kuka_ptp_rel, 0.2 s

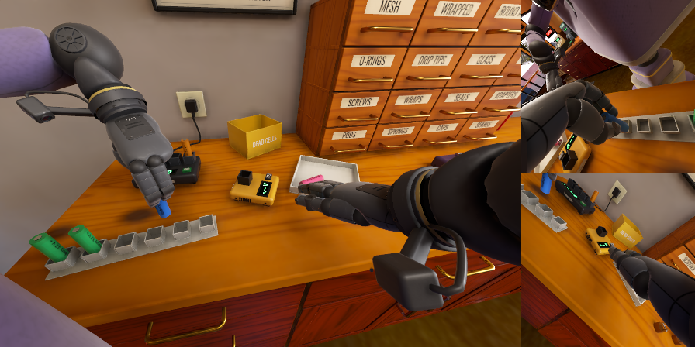R joints 80 19 -105 109 -144 51 -119, 404 37 66, 3 3 -100, 66 75 5, 26, tips 52 88 64, 26 130 85, 7 130 85. L joints 10 67 -17 122 98 -78 -65, 303 299 100, 0 1 -100, 15 99 1, 8, tips 18 -25 106, 26 -49 107, 7 -49 107. Torso joints 441. Camera 217 48 287, 69 43 -58, 53 -85 0

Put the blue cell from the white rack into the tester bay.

R: GRIP(25.4)
L: PTP_REL {A1 7.26, A2 -4.11, A3 -2.07, A4 -2.80, A5 -2.86, A6 -1.37, A7 8.59}
L: GRIP(0.0)
L: SET_thumb({thumb_x -1.3, thumb_y 0.2, thumb_z -0.2})
